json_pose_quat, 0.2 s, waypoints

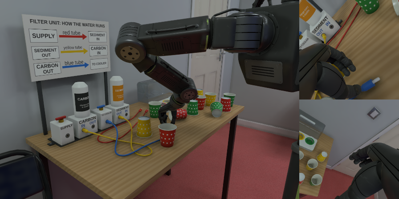R 380 -378 573, 0 0 -100, 100 0 0, 81, tips 13 -10 103, 18 89 104, 3 90 105, -11 90 102, -24 88 86. L 385 206 62, 0 0 -100, -97 -26 0, 24, tips 12 -21 105, 20 -57 106, 5 -58 106, -8 -34 56, -18 -32 50. Base. Camera -306 743 418, 81 -52 -27, -54 -84 1
{"right": {"position": [0.380, -0.378, 0.573], "rotation": [0.001, -0.707, -0.707, 0.000], "gripper": 0.081, "thumb": [0.013, -0.010, 0.103], "index": [0.018, 0.089, 0.104], "middle": [0.003, 0.090, 0.105], "ring": [-0.011, 0.090, 0.102], "little": [-0.024, 0.088, 0.086]}, "left": {"position": [0.385, 0.206, 0.062], "rotation": [0.000, 0.792, -0.610, 0.000], "gripper": 0.024, "thumb": [0.012, -0.021, 0.105], "index": [0.020, -0.057, 0.106], "middle": [0.005, -0.058, 0.106], "ring": [-0.008, -0.034, 0.056], "little": [-0.018, -0.032, 0.050]}, "base": [0.000, 0.000, 0.000]}

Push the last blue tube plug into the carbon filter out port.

{"left": {"position": [0.381, 0.204, 0.046], "rotation": [0.000, 0.776, -0.631, 0.001], "thumb": [0.012, -0.020, 0.104], "little": [-0.017, -0.032, 0.050]}}
